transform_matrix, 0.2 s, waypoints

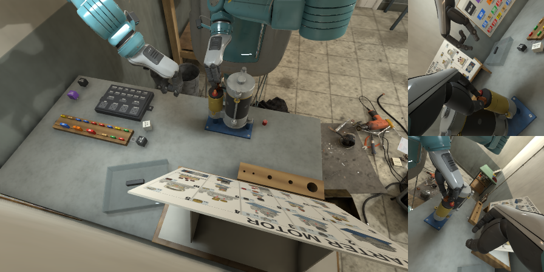R 494 -124 263, 0 0 -100, 11 99 0, 10, tips 15 29 124, 16 64 125, 6 44 74. L 372 -19 202, 15 19 -97, -99 6 -14, 0, tips 14 -37 124, 16 -60 124, 6 -43 68. Base. Camera 847 83 668, -49 -16 -85, -26 97 -4
right matrix: -0.994 0.107 -0.003 0.494 0.107 0.994 -0.001 -0.124 0.003 -0.001 -1.000 0.263; gripper: 0.010; thumb: 0.015 0.029 0.124; index: 0.016 0.064 0.125; middle: 0.006 0.044 0.074
left matrix: -0.028 -0.988 0.152 0.372 -0.980 0.057 0.193 -0.019 -0.199 -0.143 -0.969 0.202; gripper: 0.000; thumb: 0.014 -0.037 0.124; index: 0.016 -0.060 0.124; middle: 0.006 -0.043 0.068
base: 0.000 0.000 0.000

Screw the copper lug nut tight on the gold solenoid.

right matrix: -0.995 0.103 -0.006 0.494 0.103 0.995 0.002 -0.124 0.006 0.001 -1.000 0.262; gripper: 0.009; thumb: 0.015 0.030 0.125; index: 0.015 0.064 0.125
left matrix: -0.762 -0.631 0.147 0.373 -0.606 0.774 0.186 -0.017 -0.231 0.052 -0.972 0.202; gripper: 0.001; thumb: 0.017 -0.051 0.119; index: 0.017 -0.051 0.121; middle: 0.006 -0.043 0.064
base: -0.001 0.000 0.000
